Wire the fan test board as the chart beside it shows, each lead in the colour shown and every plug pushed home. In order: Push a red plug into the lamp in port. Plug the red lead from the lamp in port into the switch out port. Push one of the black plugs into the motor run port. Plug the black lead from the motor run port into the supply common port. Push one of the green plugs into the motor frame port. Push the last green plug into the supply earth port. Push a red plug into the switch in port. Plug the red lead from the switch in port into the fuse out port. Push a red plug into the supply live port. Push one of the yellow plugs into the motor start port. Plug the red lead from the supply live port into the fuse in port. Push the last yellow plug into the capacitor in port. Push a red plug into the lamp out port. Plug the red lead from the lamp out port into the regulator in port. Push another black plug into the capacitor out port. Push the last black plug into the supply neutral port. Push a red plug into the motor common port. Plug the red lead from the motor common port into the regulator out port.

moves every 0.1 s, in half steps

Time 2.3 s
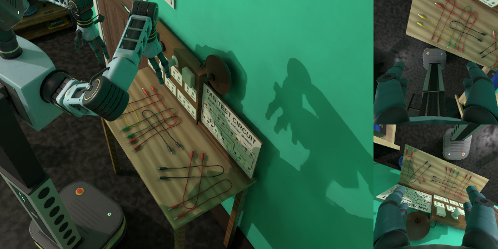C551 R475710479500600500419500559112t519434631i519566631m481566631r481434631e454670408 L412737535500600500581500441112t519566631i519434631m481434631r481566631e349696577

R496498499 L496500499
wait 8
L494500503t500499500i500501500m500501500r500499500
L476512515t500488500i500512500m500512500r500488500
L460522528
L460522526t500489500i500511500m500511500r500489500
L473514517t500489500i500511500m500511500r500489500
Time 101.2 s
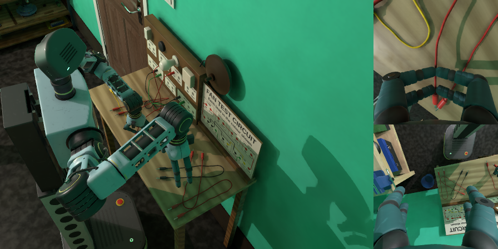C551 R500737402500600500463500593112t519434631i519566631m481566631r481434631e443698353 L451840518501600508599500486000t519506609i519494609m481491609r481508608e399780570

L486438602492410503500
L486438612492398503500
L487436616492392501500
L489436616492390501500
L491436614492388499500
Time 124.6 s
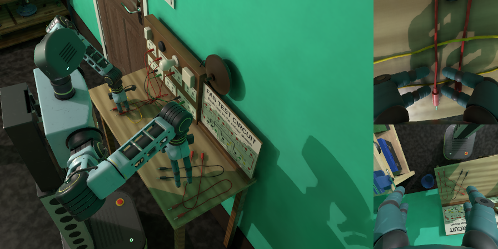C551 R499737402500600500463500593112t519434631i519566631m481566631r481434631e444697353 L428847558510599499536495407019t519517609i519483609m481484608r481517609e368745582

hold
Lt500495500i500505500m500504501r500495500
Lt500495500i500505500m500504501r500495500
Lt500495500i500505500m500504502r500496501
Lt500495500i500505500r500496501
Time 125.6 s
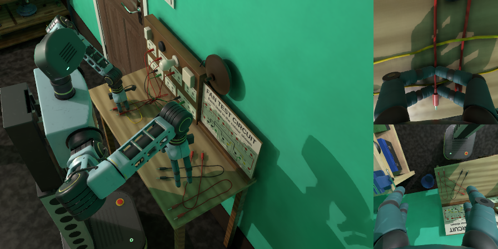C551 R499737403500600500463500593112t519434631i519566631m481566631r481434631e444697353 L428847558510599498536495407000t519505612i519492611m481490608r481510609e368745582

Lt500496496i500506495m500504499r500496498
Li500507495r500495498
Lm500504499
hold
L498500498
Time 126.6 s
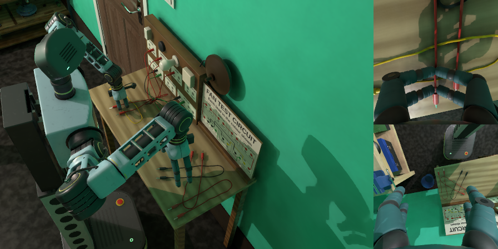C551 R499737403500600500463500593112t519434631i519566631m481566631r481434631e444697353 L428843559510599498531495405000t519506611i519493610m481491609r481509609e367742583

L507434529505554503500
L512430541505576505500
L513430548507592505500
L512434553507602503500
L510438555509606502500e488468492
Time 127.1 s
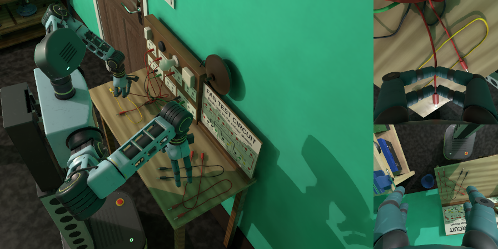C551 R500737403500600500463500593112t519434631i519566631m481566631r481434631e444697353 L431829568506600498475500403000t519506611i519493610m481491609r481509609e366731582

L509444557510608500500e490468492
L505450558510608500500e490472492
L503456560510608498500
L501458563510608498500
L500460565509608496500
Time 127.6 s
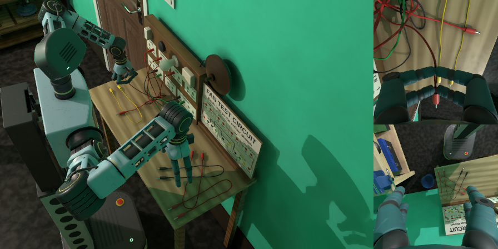C551 R500737403500600500463500593112t519434631i519566631m481566631r481434631e444697353 L433819580507600500416505446000t519506611i519493610m481491609r481509609e364725580

L498462565509610494500
L499464569509610492500
L499474571506610491500
L497496574504608491500
L498524578504608491500
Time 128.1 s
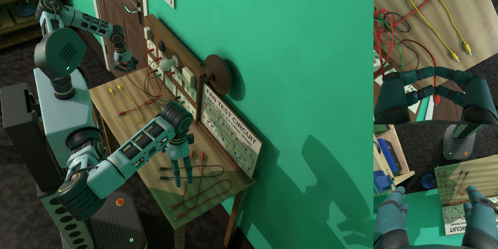C551 R499737403500600500463500593112t519434631i519566631m481566631r481434631e444697353 L433815594511599497403512519000t519506611i519493610m481491609r481508609e362722579

L498558580504610491500
L501578581502606489500
L506588578501596492500
L515582572501580492500
L526564562501560494500
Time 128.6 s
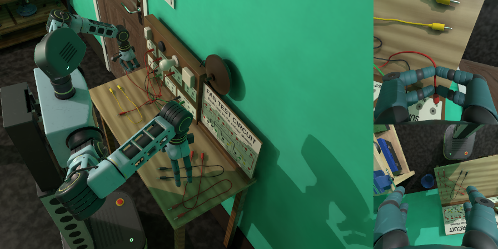C551 R499737403500600500463500593112t519434631i519566631m481566631r481434631e444697353 L435830610513598488436518575000t519506611i519493610m481491609r481508609e368738583

L531544549503540495500
L533522535504522497500
L526510522
L519502513
hold
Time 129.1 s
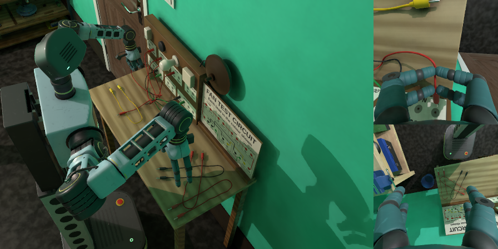C551 R499737403500600500463500593112t519434631i519566631m481566631r481434631e443697353 L441834616513598487447518583000t519506611i519493610m481491609r481508609e375751583

hold
hold
hold
L502498500502504502500
L505496503502508502500
L510494508502510500500
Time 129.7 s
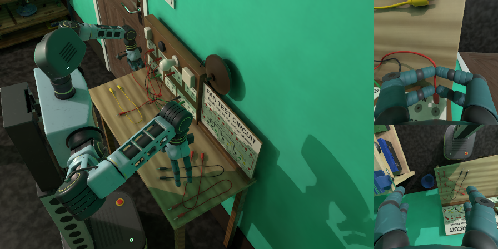C551 R499737403500600500463500593112t519434631i519566631m481566631r481434631e444697353 L442834617512598488448517584000t519506611i519493610m481491609r481508609e376752583

L512494512502510500500
L515494514502508500500
L516496511
L518496511
L518498511
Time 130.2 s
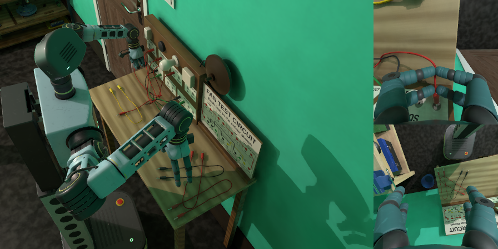C551 R499737403500600500463500593112t519434631i519566631m481566631r481434631e443697353 L445833619512599487452517586000t519506611i519493610m481491609r481508609e379755583

L521498512
L521498514
L521498512
L518498511
L514498508
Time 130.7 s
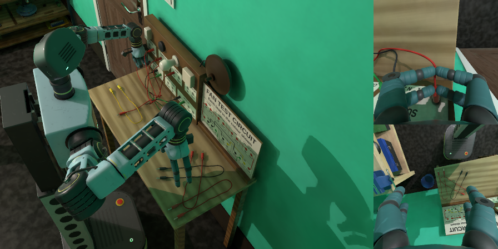C551 R499737403500600500463500593112t519434631i519566631m481566631r481434631e444697353 L448833621512599488453517586000t519506611i519493610m481491609r481508608e384758583

hold
hold
hold
Lt500497497i500504496m500502498r500498498
L504498501t500504498i500498498m500497500r500504500
L502498500t500512499i500490499m500491501r500510501
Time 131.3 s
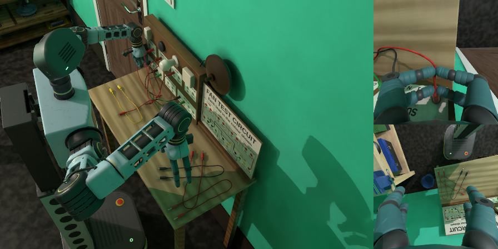C551 R499737403500600500463500593112t519434631i519566631m481566631r481434631e444697353 L449833622512599488453516587000t519508609i519492609m481490608r481510608e384758583

L497498496t500513499i500488499m500489501r500512501
L488498492t500511500i500489500m500490501r500511501
L481496487t500505500i500494500m500495500r500505500
L472490483
L468484482
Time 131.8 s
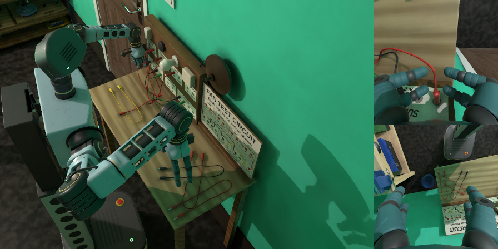C551 R499737403500600500463500593112t519434631i519566631m481566631r481434631e443697353 L446832620512599488452516586024t519520609i519480609m481480609r481520609e381756583

L465472476498492500500
L465458466498482502500
L464444450501462504500
L463436432501440508500
L464438415500418510500
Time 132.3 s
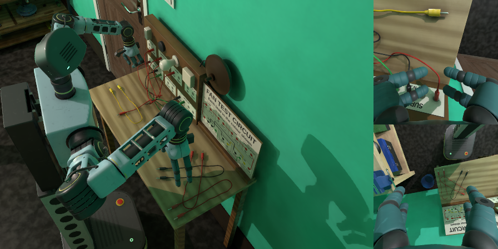C551 R499737403500600500463500593112t519434631i519566631m481566631r481434631e444697353 L439823612512599493434513574024t519520609i519480609m481480609r481520609e370743583

L468446402496402513500
L471464398494394513500
L473482399492390514500
L474504405492392514500
L475524411490394512500
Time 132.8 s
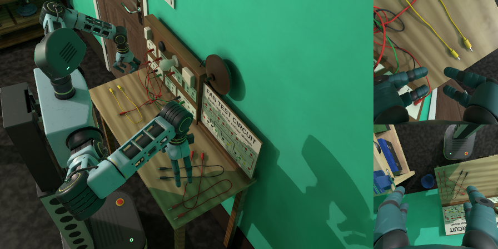C551 R500737403500600500463500593112t519434631i519566631m481566631r481434631e444697353 L433818593506600497401506510024t519520609i519480609m481480609r481520609e364727581

L477552421490402510500
L479576431489412508500
L479592443491426506500
L482596457492440503500
L483582473494456501500
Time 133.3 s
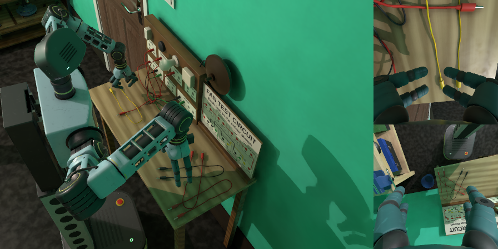C551 R500737403500600500463500593112t519434631i519566631m481566631r481434631e444697353 L429834581504600493410500456024t519520609i519480609m481480609r481520609e366732582

L485564484496470501500
L489542494
L492524499
hold
L496504503
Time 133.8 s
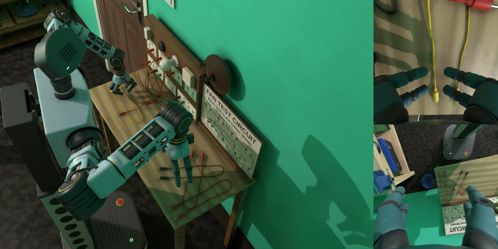C551 R499737403500600500463500593112t519434631i519566631m481566631r481434631e444697353 L427842580504600493415499447024t519520609i519480609m481480609r481520609e367737583

hold
hold
hold
L496504509500484498500r500499500
L491510520500468498500t500498498i500503498m500503498r500497498
L490522522500464498500t500498500i500502500m500503500r500497500
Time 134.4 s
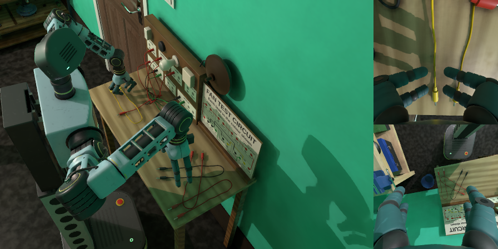C551 R500737403500600500463500593112t519434631i519566631m481566631r481434631e444697353 L427842582505600493419500442023t519520609i519480609m481480609r481520609e367737582

L491528520502468500500t500498499i500503499m500503499r500498499
L494528511t500498499i500504498m500504498r500497498
L497524505502490500500t500499500i500501500m500501500r500499500
Lt500500501i500499501m500499501r500500501
L498506500
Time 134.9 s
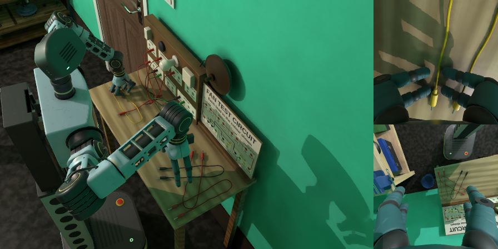C551 R500737403500600500463500593112t519434631i519566631m481566631r481434631e444697353 L426848584506600494428500431018t519517608i519483608m481484608r481517608e367740583

Li500499501
hold
Lr500502502
Lm500498502
Lt500495500i500505500m500504501r500496501
L498504500
Lt500495500i500505500m500504501
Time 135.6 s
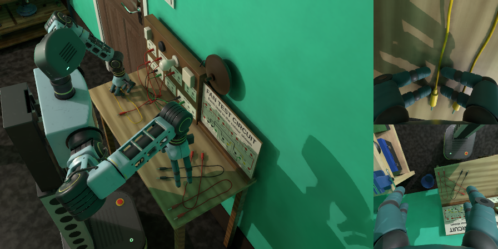C551 R499737403500600500463500593112t519434631i519566631m481566631r481434631e444697353 L426847585506600495428501431013t519514609i519485609m481486608r481514608e367740583

Lt500495500i500505500m500504501r500496501
Lt500495500i500505500m500504501r500496501
Lt500495500i500505500m500504501r500496501
Lt500495500i500505500m500504501r500496501
Lt500495500i500505500m500499501r500501501
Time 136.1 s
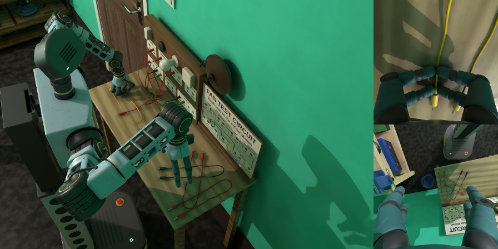C551 R499737403500600500463500593112t519434631i519566631m481566631r481434631e444697353 L426848585506600495428501431000t519507609i519492609m481491608r481509608e367740583

Lt500495500i500505500r500502501
Lt500495500i500505500
Lt500495499i500506499
Lt500498499i500503498r500501501
Lt500497497i500505496m500503499r500497499
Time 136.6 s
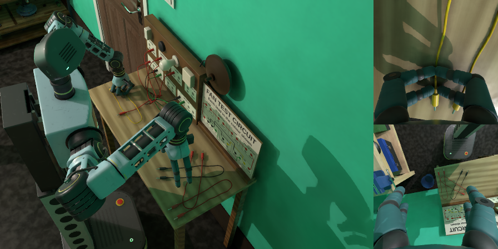C551 R499737402500600500463500593112t519434631i519566631m481566631r481434631e444697353 L426847585506600495428501431000t519505611i519493611m481490608r481510608e367740583

Lt500496496i500507494m500504498r500496498
Li500507495
hold
hold
L500496498
L500488498
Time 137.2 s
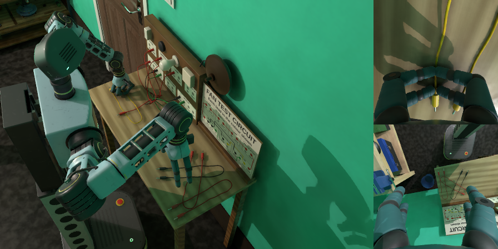C551 R499737403500600500463500593112t519434631i519566631m481566631r481434631e444697353 L426848585506600495428501431000t519505610i519494610m481491608r481509607e367740583

L500472498
L498460498
L498460498
L498468498
L500480498
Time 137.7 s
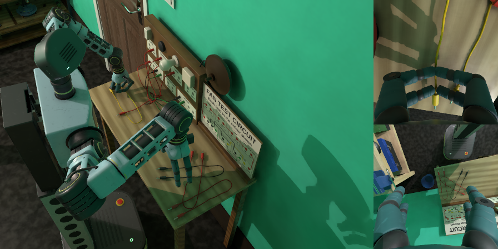C551 R499737403500600500463500593112t519434631i519566631m481566631r481434631e444697353 L426842584506600495428501431000t519505610i519494610m481491608r481509608e366735582

hold
hold
hold
L503490493498504500500
L509480484498512502500
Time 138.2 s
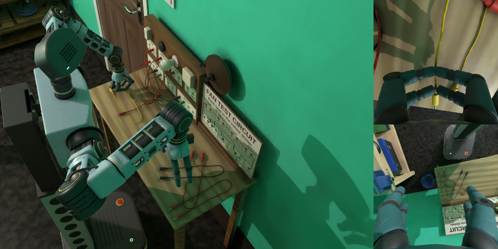C551 R499737403500600500463500593112t519434631i519566631m481566631r481434631e444697353 L426840584506600494427500431000t519505610i519494610m481491608r481509608e366734582

L523460469500522502500
L534442455501534504500
L546424443501546506500
L554414431501556508500
L560418420501564508500
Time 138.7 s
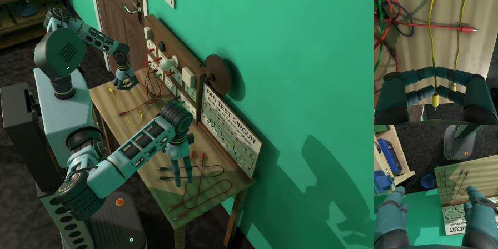C551 R499737403500600500463500593112t519434631i519566631m481566631r481434631e444697353 L434827574501600494411498454000t519505610i519494610m481491608r481509608e367735582

L561430409504570509500
L563452399504578509500
L563470391506582509500e581630499
L564486386508586509500e604634489
L566494384510588508500e620624478
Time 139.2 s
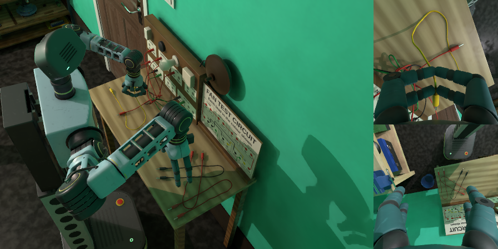C551 R499737403500600500463500593112t519434631i519566631m481566631r481434631e444697353 L447819553492600499401492507000t519505610i519494610m481491608r481509608e378755583

L571502387511588506500e630608466
L574508397511586506500
L584520415511580504500
L594530434511572502500
L603544454508564501500
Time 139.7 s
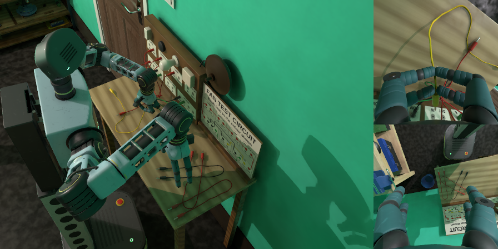C551 R500737402500600500463500593112t519434631i519566631m481566631r481434631e443697353 L463823535491599512420486559000t519505610i519494610m481491608r481509608e403773574

L611554471508558499500
L613556485508552499500
L609552496506546497500
L597540508506536497500
L583528517503524495500
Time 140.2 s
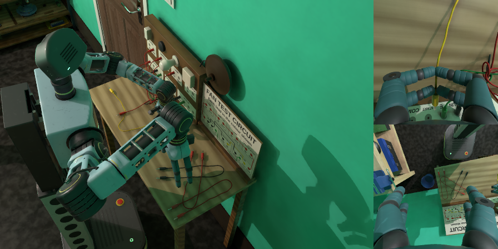C551 R500737402500600500463500593112t519434631i519566631m481566631r481434631e443698353 L485833532495598518444482581000t519505610i519494610m481491608r481509608e421777564

L563516523501514496500
L545508522
L526502518
L514500512
L505500507
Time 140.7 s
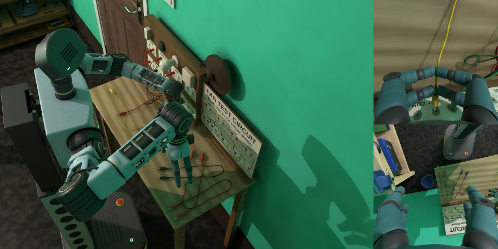C551 R500737402500600500463500593112t519434631i519566631m481566631r481434631e443698353 L493834535497598519447483583000t519505610i519494610m481491608r481509608e427775560

hold
hold
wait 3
L496500503
hold
hold
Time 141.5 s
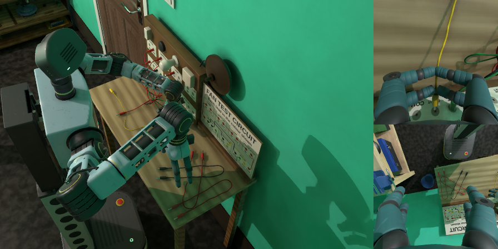C551 R500737402500600500463500593112t519434631i519566631m481566631r481434631e443698353 L493834536498598519447483583000t519505610i519494610m481491608r481509608e426775561

hold
L501500504500498500500
L503500506498496502500
L510500508496494503500
L512500510497496505500
L514500512498496502500
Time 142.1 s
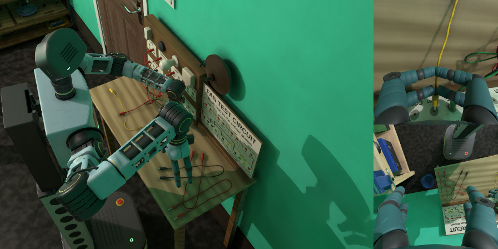C551 R500737402500600500463500593112t519434631i519566631m481566631r481434631e443698353 L495835537496598517445483582000t519505610i519494610m481491608r481509608e428775560

L516498511500498500500
L516494511503500495500
L516490511503502493500
L519490513503502493500
L519492515
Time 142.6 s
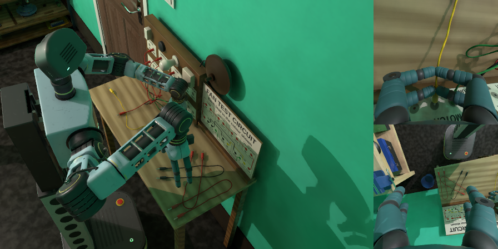C551 R499737402500600500463500593112t519434631i519566631m481566631r481434631e443698353 L498834539497598518445483582000t519505610i519494610m481492608r481508607e429774559

L521494516502500498500
L517498515
L513500514
hold
hold
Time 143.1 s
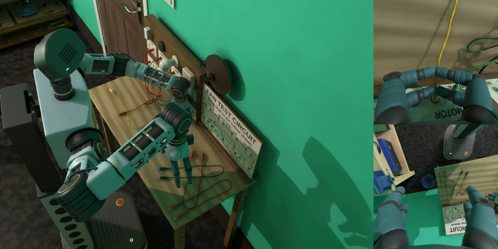C551 R499737402500600500463500593112t519434631i519566631m481566631r481434631e444697353 L501833540498598519445483582000t519505610i519494610m481492607r481508607e431773558

hold
L501500506i500506496r500499500
Lt500501498i500501497m500499500r500502501
L498500502t500509499i500493498m500493501r500508502
L494500501t500514499i500487499m500488502r500512502
L489500496t500513500m500488502r500512502
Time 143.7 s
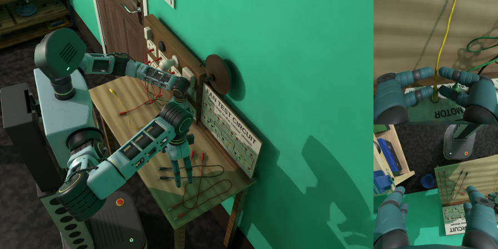C551 R500737402500600500463500593112t519434631i519566631m481566631r481434631e444697353 L501833540498598519445483582013t519515609i519486609m481485608r481515608e431773558

L482498491m500490502r500507501
L475492486i500496500m500496501
L470486481
L468476480500494500500
L463468478500486500500
